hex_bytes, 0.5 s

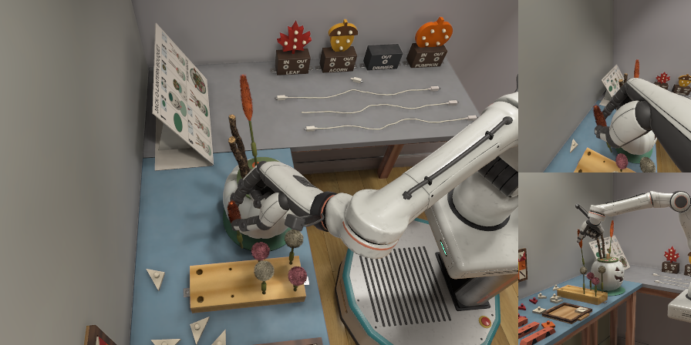R -24 701 406, -63 77 -4, -22 -13 97, 7, tips 22 45 176, 23 82 178, 9 64 89, -14 61 80, -31 59 73. Base. Camera 1057, 2 81 59, 100 -3 0

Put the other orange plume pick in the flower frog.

8C1B304B06227147B2FFF800800800800800800800800800800800800800800800800800800
